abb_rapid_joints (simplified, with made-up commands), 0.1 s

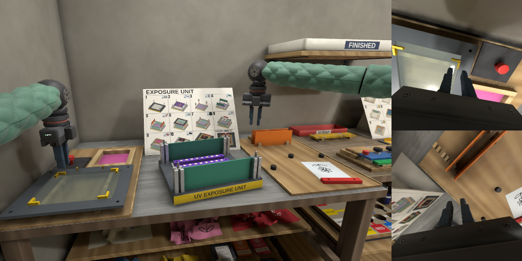R joints 36 51 -34 84 59 -94 70, 806 -543 134, 0 1 -100, -81 -59 0, 18. L joints 47 15 -40 64 37 -96 92, 949 162 74, 0 1 -100, 91 -41 0, 20. Torso joints 827. Base. Camera 213 161 353, 80 -54 -28, -56 -83 0
T_ROB_R: MoveAbsJ [36.4,51.0,-34.4,84.4,58.8,-94.3,70.1], v10, fine, tool0;
T_ROB_R: g_MoveTo 18.4;
T_ROB_L: MoveAbsJ [47.5,15.2,-39.5,63.7,37.0,-96.4,91.5], v10, fine, tool0;
T_ROB_L: g_MoveTo 20.2;
Set_torso [827.4];
Set_base [0.0,0.0,0.0];

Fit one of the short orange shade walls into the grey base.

T_ROB_R: MoveAbsJ [34.7,50.9,-30.6,82.4,57.3,-94.7,86.1], v200, fine, tool0;
